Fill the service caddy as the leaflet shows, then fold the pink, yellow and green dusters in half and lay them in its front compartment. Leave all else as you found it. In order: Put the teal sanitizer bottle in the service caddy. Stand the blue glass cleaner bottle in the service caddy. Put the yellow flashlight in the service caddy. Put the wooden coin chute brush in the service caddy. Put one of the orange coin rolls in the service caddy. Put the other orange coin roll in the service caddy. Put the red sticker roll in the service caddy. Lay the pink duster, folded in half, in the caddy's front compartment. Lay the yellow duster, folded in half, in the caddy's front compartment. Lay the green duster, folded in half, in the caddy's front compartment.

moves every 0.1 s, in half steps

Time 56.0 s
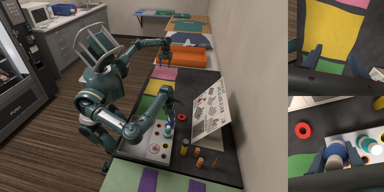C540 R541688417525597494476500403042e483651361 L541667544500600500597500477060e482635586

R488510503
R493508502
R497508500
R500506500
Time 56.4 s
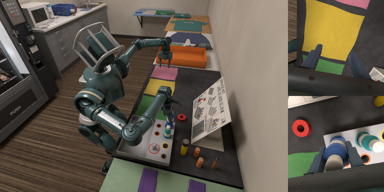C540 R540690417525597494476500403042e483652360 L541667544500600499597500477060e482635586

R500506500
R500506500
R500506500
R500506500
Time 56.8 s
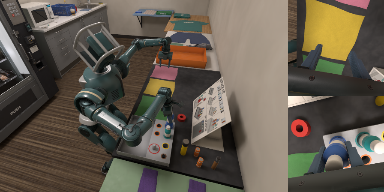C540 R540691417525597494476500403042e483653360 L541667544500600500597500477060e482635586

R500508500
R500510500
R500510500
R500512500
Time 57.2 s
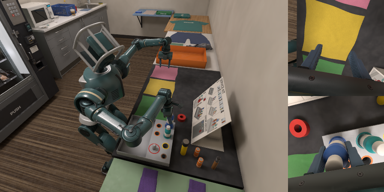C540 R540694417525597494476500403042e483654360 L541667544500600500597500477060e482635586

R499514502
R499514502
R500514500
R500514500
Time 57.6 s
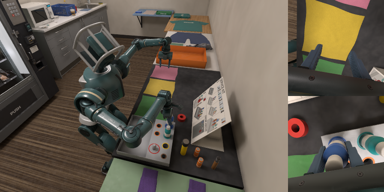C540 R540697417525597494476500403042e482656359 L541667544500600500597500477060e482635586

R500512500
R500510500
R498508499
hold
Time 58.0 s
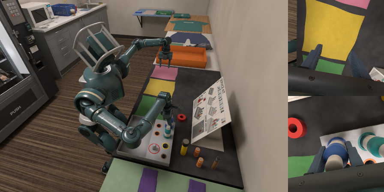C540 R540700417525597494476500403042e482657359 L541667544500600500597500477060e482635586

R500500500
hold
hold
R500500500500500500524
hold
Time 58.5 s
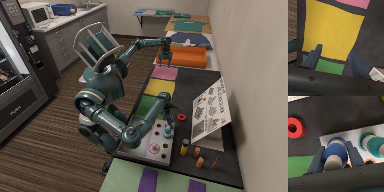C540 R540700417525597494476500403049e482657359 L541667544500600500597500477060e482635586

hold
hold
hold
hold
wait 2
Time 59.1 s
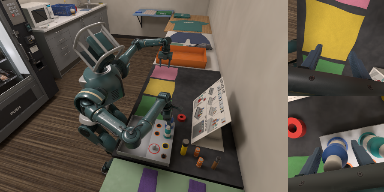C540 R540700417525597494476500403066e482657359 L541667544500600500597500477060e482635586

R499490502
R497480500
R494466501
R494456501
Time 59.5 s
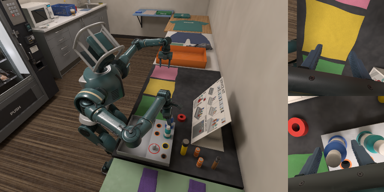C540 R539694417525597494476500403066e482655359 L541667544500600500597500477060e482635586

R496446502
R496438502
R500434500
R505434496
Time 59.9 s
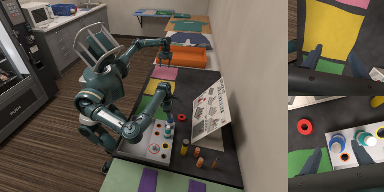C540 R538683417525597494476500403066e483648360 L541667544500600500597500477060e482635586

R510438487
R512448474e494466495
R516466455e485474484
R517484440
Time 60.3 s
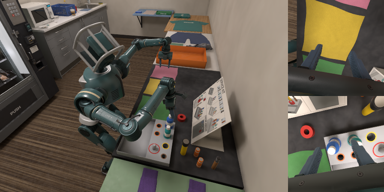C540 R541671410525597494476500403066e482641359 L541667544500600499597500477060e482635586

R516498435
R516500435
R516500435
R516500435
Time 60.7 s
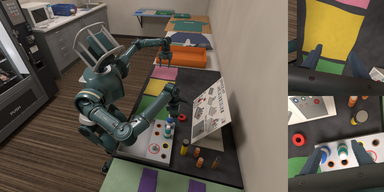C540 R544671397525597494476500403066e477642353 L541667544500600499597500477060e482635586

R517500433
R517498433
R516500435
R516502439
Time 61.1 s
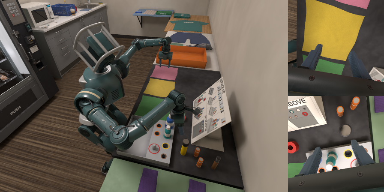C540 R548671382525597494476500403066e473643349 L541667544500600499597500477060e482635586

R514510448498500499500
R510518463
R506522479
R500520493
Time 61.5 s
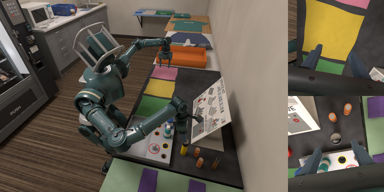C540 R550675374525597494476500403066e471644347 L541667544500600499597500477060e482635586

R500512500
hold
hold
R502504501
R504512501
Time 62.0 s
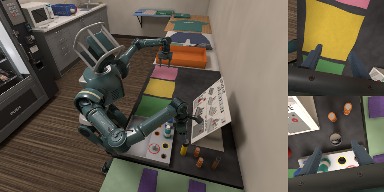C540 R550676374525597493476500403066e471645347 L541667544500600499597500477060e482635586

R507520498
R510524497
R511530498
R511534498500500500497
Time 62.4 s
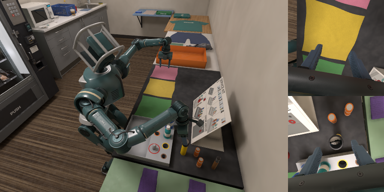C540 R552681374525597494476500403066e471647348 L541667544500600500597500477060e482635586

R510538497
R510540497
R507540498
R506538499
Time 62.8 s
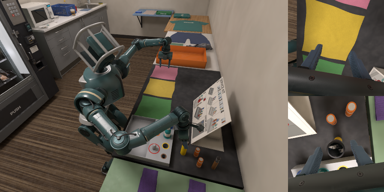C540 R554690373525597493476499403063e472651348 L541667544500600500597500477060e482635586

R503532500
R503526500
R503520500
R503514500
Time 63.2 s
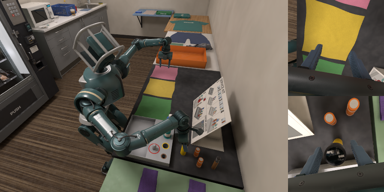C540 R555696373525597493476499403063e472654348 L541667544500600500597500477060e482635586

hold
R500502500
hold
hold
R500500500500500500494
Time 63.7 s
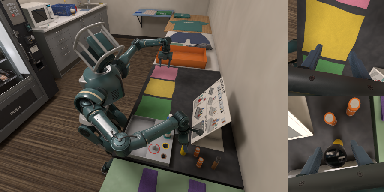C540 R555697373525597493477499403063e472654348 L541667544500600500597500477060e482635586

hold
R500500500500500500494
hold
R500500500500500500494
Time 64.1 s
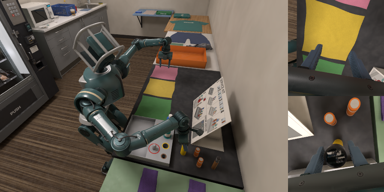C540 R555697373525597493477499403052e472654348 L541667544500600500597500477060e482635586

hold
R500500500500500500494
hold
R500500500500500500494
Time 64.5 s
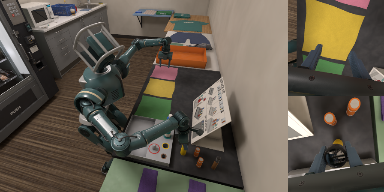C540 R555697373525597493477500403040e472654348 L541667544500600500597500477060e482635586

hold
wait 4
R500492500
R500482500
R500470500
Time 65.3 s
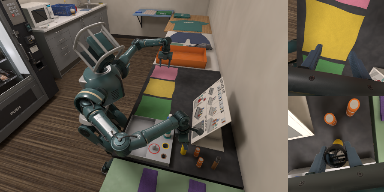C540 R555695373525597493476499403039e472653348 L541667544500600500597500477060e482635586

R500462500
R501454498
R500448500
R493448502
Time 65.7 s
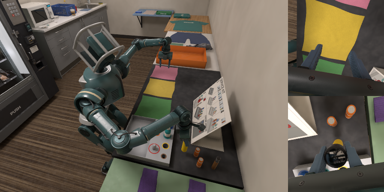C540 R555685373525597493476500403039e473649349 L541667544500600500597500477060e482635586

R485452504
R468468506
R453486512
R448498513
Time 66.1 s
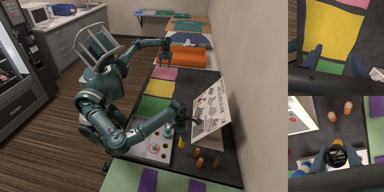C540 R549678374525596493476499403039e469646346 L541667544500600499597500477060e482635586

R446502515
R446504515
R449506514
R456508512
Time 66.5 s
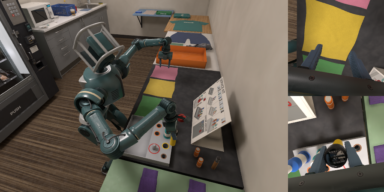C540 R537679378525596493476499403039e463648341 L541667544500600499597500477060e482635586

R467512510
R481516506
R494516501
hold
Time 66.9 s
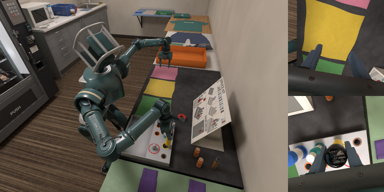C540 R532682379525597494476500403039e460649339 L541667544500600499597500477060e482635586

R500502500
R500500500
hold
R500500500
R493504502
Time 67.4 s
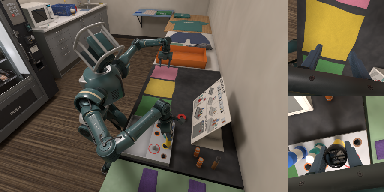C540 R532683379525597494476500403039e460649339 L541667544500600500597500477060e482635586

R488508503
R486508505
R486508505
R493508502
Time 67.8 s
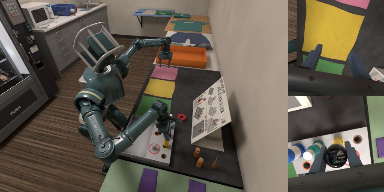C540 R530684380525597493476500403039e458650338 L541667544500600499597500477060e482635586

R497508500
R500508500
R500506500
R500506500
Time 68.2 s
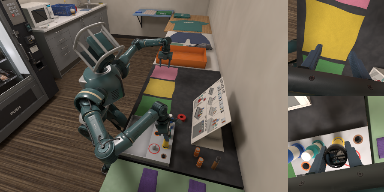C540 R529686380525597494476500403039e458651338 L541667544500600500597500477060e482635586

R500506500
R500508500
R500508500
R500510500
